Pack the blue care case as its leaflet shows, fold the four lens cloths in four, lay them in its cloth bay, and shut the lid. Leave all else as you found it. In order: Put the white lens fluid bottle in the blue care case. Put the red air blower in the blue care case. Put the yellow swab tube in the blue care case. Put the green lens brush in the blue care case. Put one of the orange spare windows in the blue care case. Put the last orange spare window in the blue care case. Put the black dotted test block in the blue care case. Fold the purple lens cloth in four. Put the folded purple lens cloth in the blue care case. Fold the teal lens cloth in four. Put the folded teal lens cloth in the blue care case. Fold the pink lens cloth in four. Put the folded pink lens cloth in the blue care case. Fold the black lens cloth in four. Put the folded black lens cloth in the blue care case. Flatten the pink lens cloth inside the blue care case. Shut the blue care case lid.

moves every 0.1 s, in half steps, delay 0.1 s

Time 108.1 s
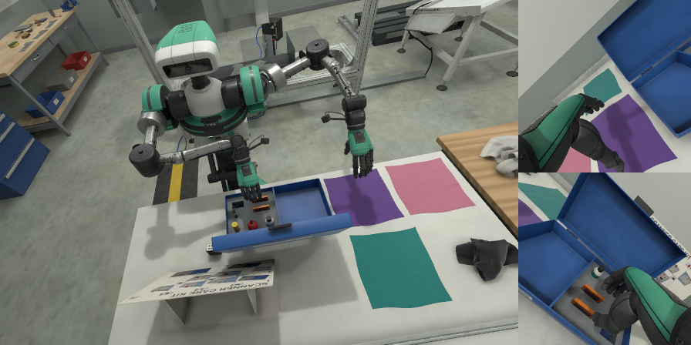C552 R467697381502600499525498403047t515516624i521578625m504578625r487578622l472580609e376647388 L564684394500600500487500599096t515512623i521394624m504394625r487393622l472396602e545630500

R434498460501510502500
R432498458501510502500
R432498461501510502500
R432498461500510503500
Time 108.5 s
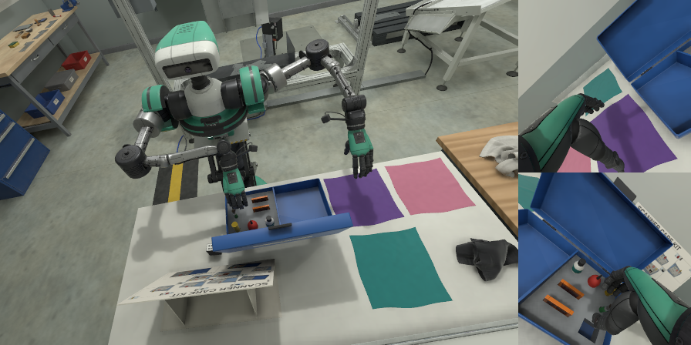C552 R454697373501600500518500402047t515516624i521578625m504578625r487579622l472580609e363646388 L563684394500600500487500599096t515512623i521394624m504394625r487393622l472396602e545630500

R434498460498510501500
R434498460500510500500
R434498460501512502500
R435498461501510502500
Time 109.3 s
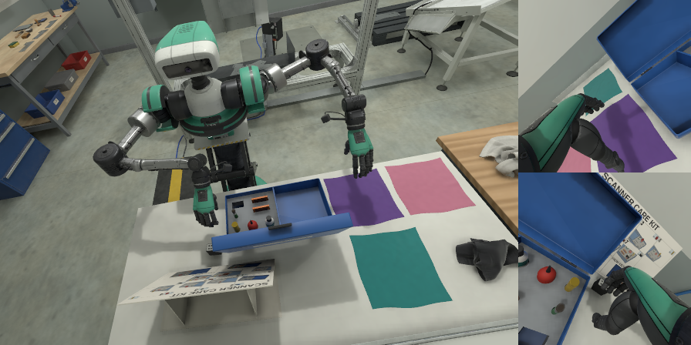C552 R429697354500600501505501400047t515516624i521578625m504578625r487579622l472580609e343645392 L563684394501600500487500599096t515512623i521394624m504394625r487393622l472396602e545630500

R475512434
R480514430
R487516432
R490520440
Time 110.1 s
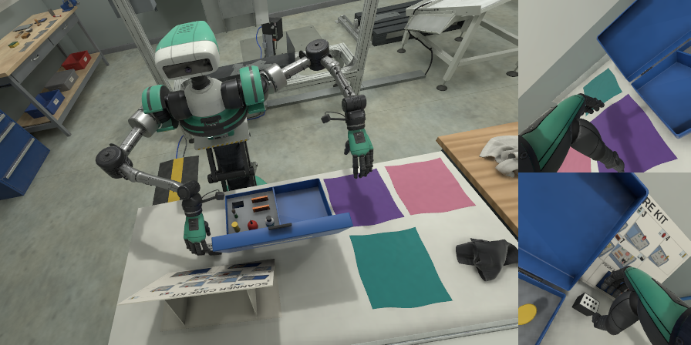C552 R424707334499600500504500400047t515516624i521578625m504578625r487579622l472580609e344650392 L563684394501600500487500599096t515512623i521394624m504394625r487393622l472396602e545630500

R500528500
R500520500
R500510500
hold
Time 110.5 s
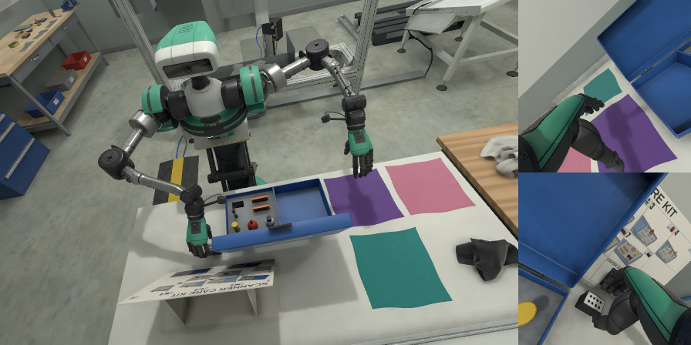C552 R424712334500600500504500400047t515516624i521578625m504578625r487579622l472580609e344652392 L563684394501600500487500599096t515512623i521394624m504394625r487393622l472396602e545630500

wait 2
R501508502
R501516502
R501522502
R500520500
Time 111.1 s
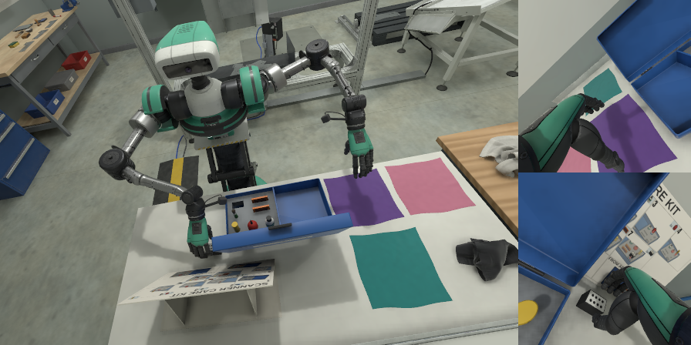C552 R424714334500600500504500400047t515516624i521578625m504578625r487579622l472580609e345653392 L563684394501600500487500599096t515512623i521394624m504394625r487393622l472396602e545630500

R500520500
R500516500
hold
R500502500
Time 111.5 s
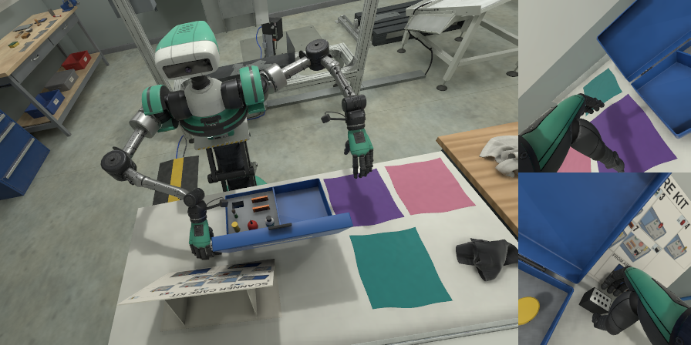C552 R424718334500600500504500400047t515516624i521578625m504578625r487579622l472580609e345654392 L563684394501600500487500599096t515512623i521394624m504394625r487393622l472396602e545630500

hold
hold
Rt500505500i500495500m500495500r500494500l500495500
Rt500511500i500489500m500489500r500488500l500489500
Rt500508500i500492500m500492500r500491500l500493500
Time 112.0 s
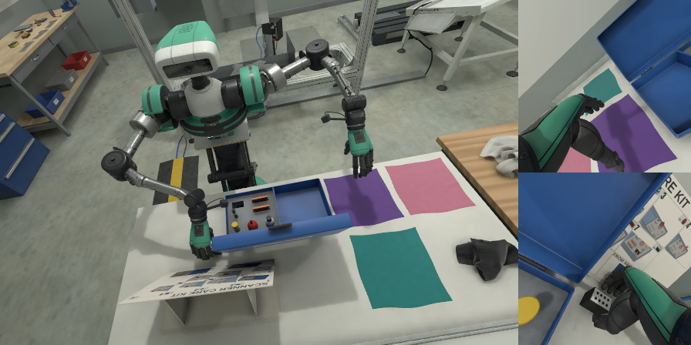C552 R424718334500600500504500400038t515520624i521573625m504573625r487573622l472575609e345654392 L563684394501600500487500599096t515512623i521394624m504394625r487393622l472396602e545630500

Ri500499500m501500500l501496500
Rt501508498i500497499m501499499r500497500l501497500
Rt501512498i500494499m500497499l500497500
Rr500497500l500497500
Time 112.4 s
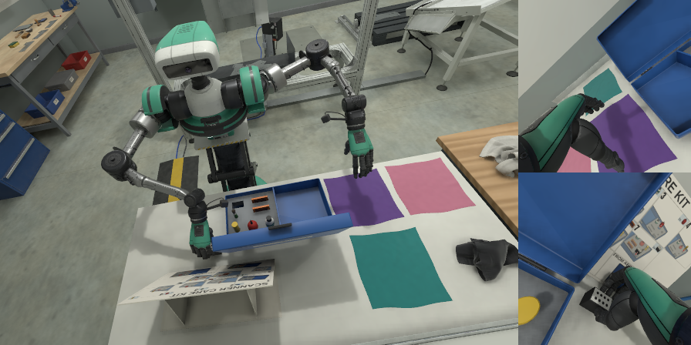C552 R424718334500600500504500400027t515528623i521569625m504570625r487567622l473569609e345654392 L563684394501600500487500599096t515512623i521394624m504394625r487393622l472396602e545630500

Rl500498500
Rt501510498i500493499m500496500r500497499l500497500
Rm500496499
Ri500492498m500495499l500498500
Rt500511497r500499500
hold
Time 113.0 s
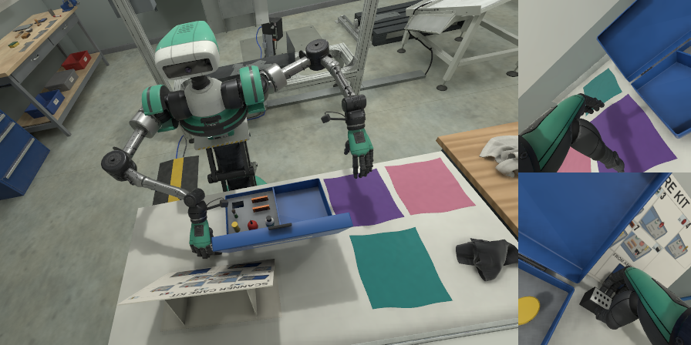C552 R424718334500600500504500400026t515528624i521568625m504569625r487564622l472565609e345654392 L563684394501600500487500599096t515512623i521394624m504394625r487393622l472396602e545630500

R498494501
R500484503
R500468506
R499452508
R500440513
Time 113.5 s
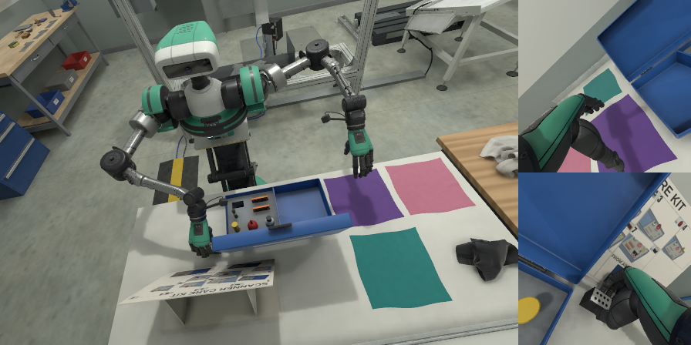C552 R424714335500600500504500400026t515528624i521568625m504569625r487564622l472565609e344652392 L563684394501600500487500599096t515512623i521394624m504394625r487393622l472396602e545630500

R500432516
R501436526
R500444534500498500500
R501460547
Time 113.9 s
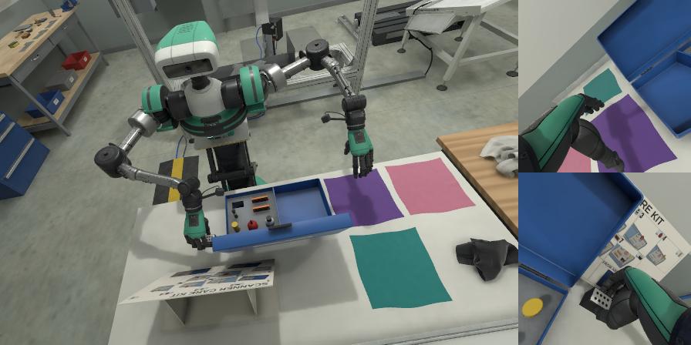C552 R424701339500600500504500400026t515528624i521568625m504569625r487564622l472565609e341647393 L563684394501600500487500599096t515512623i521394624m504394625r487393622l472396602e545630500

R503472558503496500500
R502484570503494500500
R504490575500494500500
R504494578500494500500
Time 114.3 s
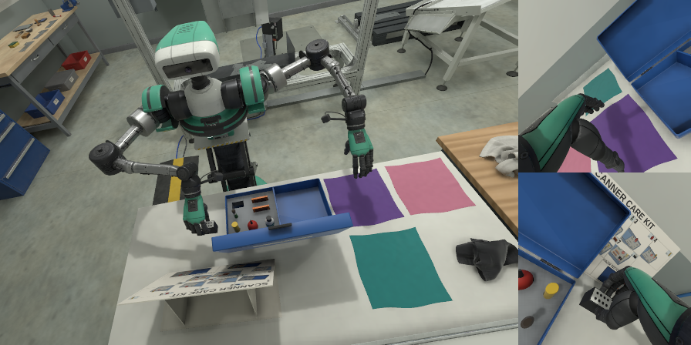C552 R424696351500600500507500400026t515528624i521568625m504569625r487564622l472565609e338645394 L563684394500600500487500599096t515512623i521394624m504394625r487393622l472396602e545630500

R504496578501494502500
R507496576501494502500
R514496572
R528496563500496500500
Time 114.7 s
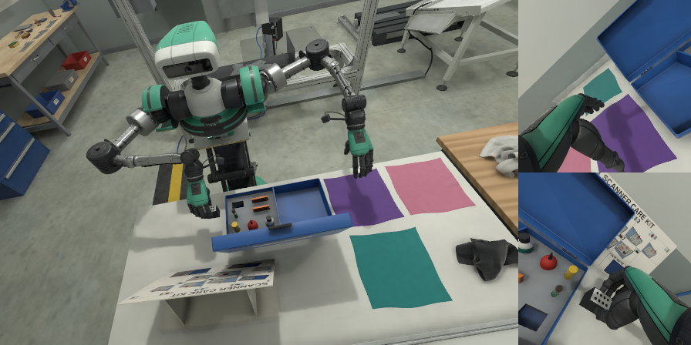C552 R425695367499600499511499401026t515528624i521568625m504569625r487564622l472565609e337644395 L563684394501600500487500599096t515512623i521394624m504394625r487393622l472396602e545630500

R540498553
R552498542m501496499r500500501
R563498533
R566502525
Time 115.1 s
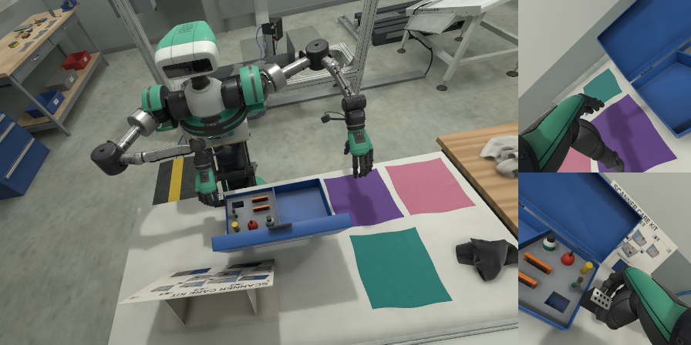C552 R434695378499600499512499401026t515528624i521568625m504569625r487565622l472565609e348644391 L563684394501600500487500599096t515512623i521394624m504394625r487393622l472396602e545630500

R559510520i499493498r501498499
R543524513
R524534506
R508540503
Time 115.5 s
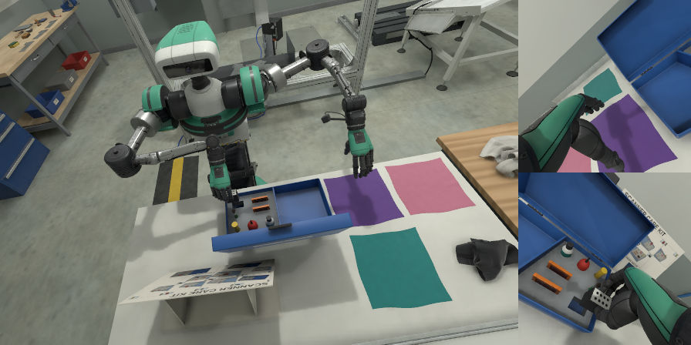C552 R445698381499600500512500401026t515528624i521568625m505569625r488564622l472565609e358646388 L564684394501600500487500599096t515512623i521394624m504394625r487393622l472396602e545630500

R501538502
R498532501
R500522500
R500514500t501512497r499500500
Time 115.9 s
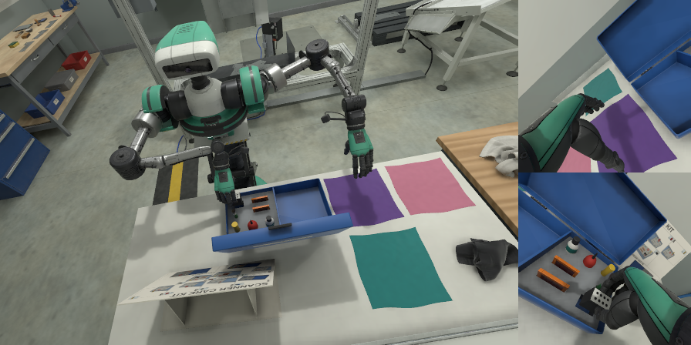C552 R445705381499600500512500401026t515528624i521568625m505569625r488564622l472565609e359649388 L563684394501600500487500599096t515512623i521394624m504394625r487393622l472396602e545630500

hold
hold
hold
R500500500
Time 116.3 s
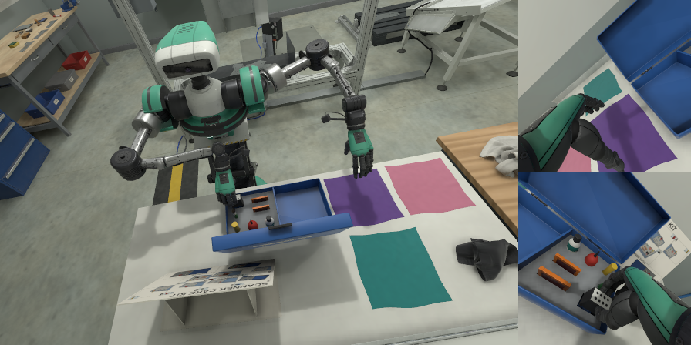C552 R445707381499600500512500401026t515528624i521568625m505569625r487564622l472565609e359650388 L563684394501600500487500599096t515512623i521394624m504394625r487393622l472396602e545630500

R499502498
R498506501
R498506501
R500506500
R500506500
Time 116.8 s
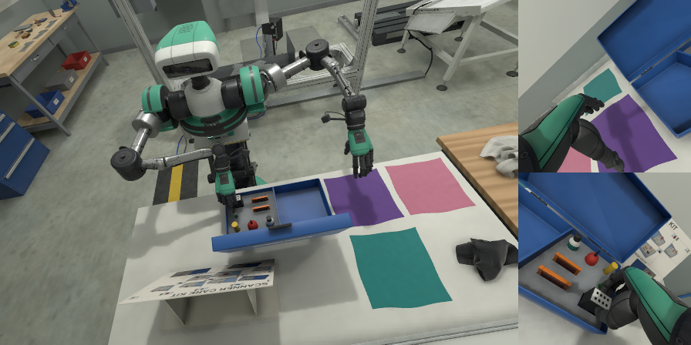C552 R445708381499600500512500401026t515528624i521568625m505569625r487564622l472565609e359650388 L563684394501600500487500599096t515512623i521394624m504394625r487393622l472396602e545630500

R500508500
R500508500
R500510500
R500510500
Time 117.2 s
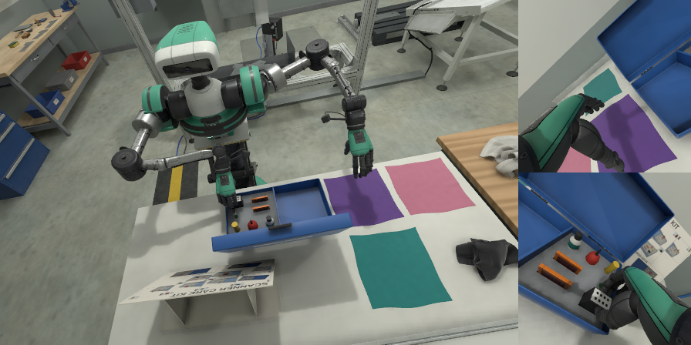C552 R445710381499600500512500401026t515528624i521568625m505569625r487564622l472565609e359651388 L563684394501600500487500599096t515512623i521394624m504394625r487393622l472396602e545630500

R500510500
R498510501
R498510501
R498510501
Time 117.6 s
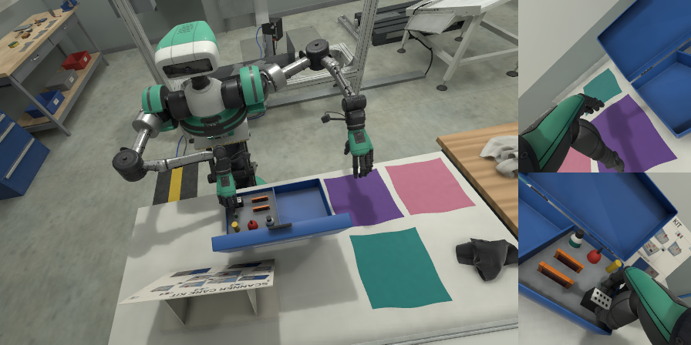C552 R445712381499600500512500401026t515528624i521568625m505569625r487564622l472565609e359652389 L563684394501600500487500599096t515512623i521394624m504394625r487393622l472396602e545630500

R500508500
R500504500
hold
R500500500
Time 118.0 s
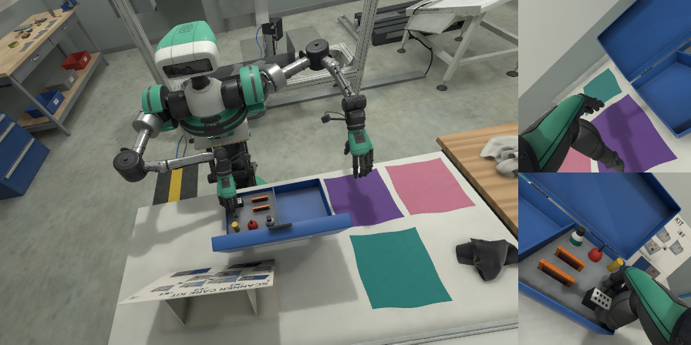C552 R445713381499600500512500401026t515528624i521568625m505569625r487564622l472565609e359653389 L563684394501600500487500599096t515512623i521394624m504394625r487393622l472396602e545630500

hold
hold
Rt501509498i500495499m500497499r501499500
Rt500503500i500498500m500499500r501500500
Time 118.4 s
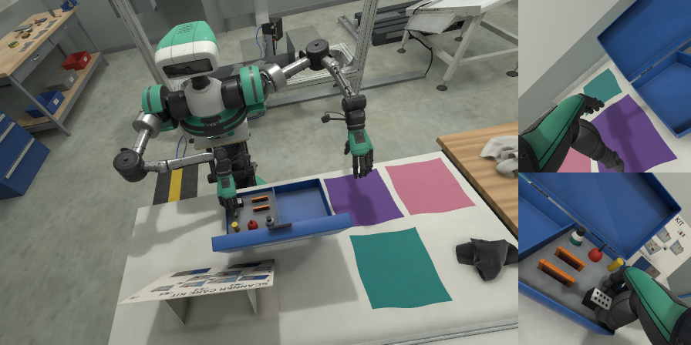C552 R445714381499600500512500401026t515528624i521568625m505569625r487564622l472565609e359653389 L563684394501600500487500599096t515512623i521394624m504394625r487393622l472396602e545630500

Rt500499500i500501500m500501500r500501500l500501500
Rt500499500i500501500r499502500l500502500
Rt500499500i500502500m500502500r499503500l500503500
Rt500499500i500502500m500502500
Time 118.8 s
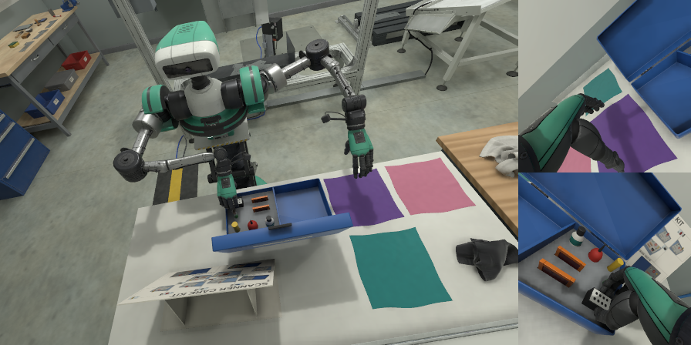C552 R445713381499600500512500401029t515526624i521570625m505570625r486566622l472567609e359653389 L563684394501600500487500599096t515512623i521394624m504394625r487393622l472396602e545630500

Rt500497500i500501500m500501500r500506500l500506500
Rr501506500l500506500
hold
Rt500499500
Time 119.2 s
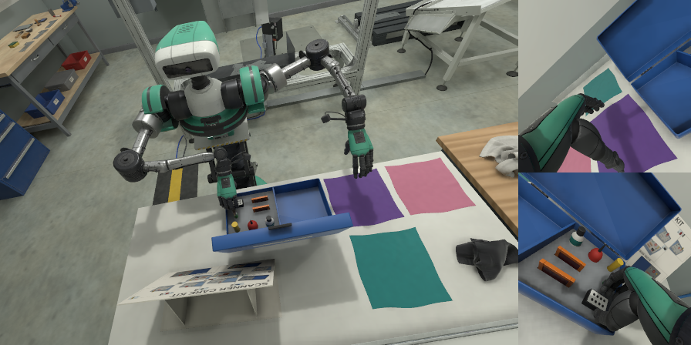C552 R445713381499600500512500401033t515523624i521571625m505571626r487572622l472574609e359653389 L563684394501600500487500599096t515512623i521394624m504394625r487393622l472396602e545630500

hold
hold
R500490500
R498478501
R500466503
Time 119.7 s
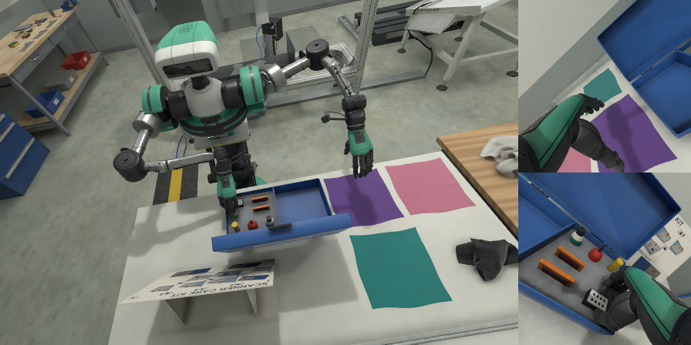C552 R445712381499600500512500401033t515523624i521571625m505571626r487572622l472574609e359652389 L563684394501600500487500599096t515512623i521394624m504394625r487393622l472396602e545630500

R500458506
R500448506r500499500e496482498
R499446508m499500500e496484498
R499450508
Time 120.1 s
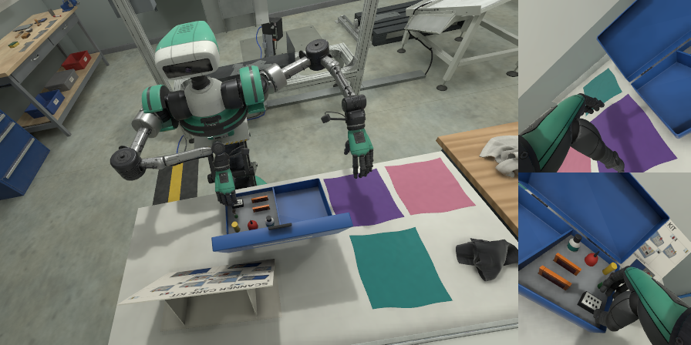C552 R445703382499600499512500401033t515523624i521571625m505571626r487572622l472574609e358648388 L563684394500600500487500599096t515512623i521394624m504394625r487393622l472396602e545630500

R500454506
R500464506
R500470506
R500482503
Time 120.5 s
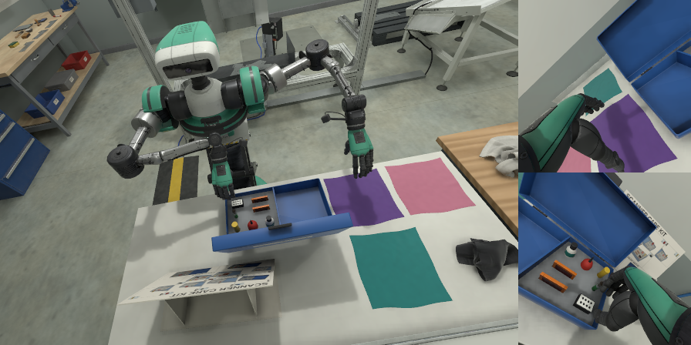C552 R445695384499600499512500401033t515523624i521571625m504571626r487572622l472574609e358645388 L563684394501600500487500599096t515512623i521394624m504394625r487393622l472396602e545630500

hold
hold
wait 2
B500501500
B500504500
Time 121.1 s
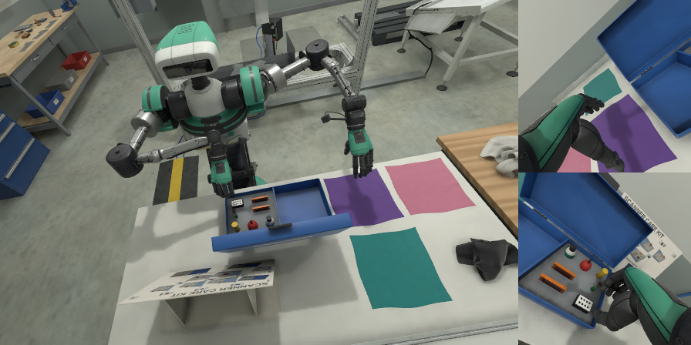C552 R445693384499600499512500401033t515523624i521571625m504571626r487572622l472574609e359644388 L563684394501600500487500599096t515512623i521394624m504394625r487393622l472396602e545630500

B500509500
B500515500
B500520500
B500525500
